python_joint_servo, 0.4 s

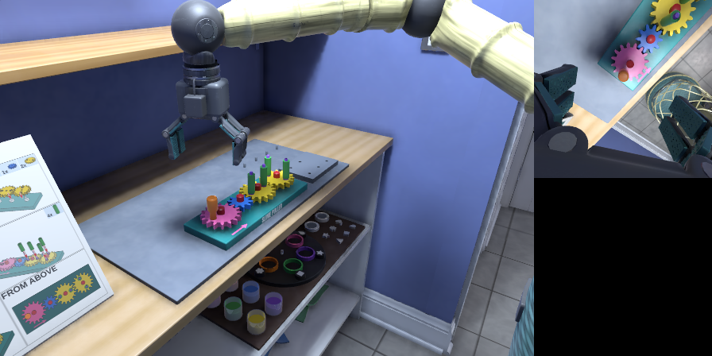R joints 113 25 78 96 110 86 -49, 735 20 190, 0 -1 -100, -89 -45 0, 112. Torso joints 564. Base. Camera 215 474 491, 57 -69 -45, -77 -64 0
arm.servo_j([1.968, 0.437, 1.356, 1.669, 1.923, 1.506, -0.856])
arm.gripper.move(0.112)
torso.move(0.564)
base.move(0.000, 0.000, 0.000)

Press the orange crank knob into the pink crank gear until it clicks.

finish()
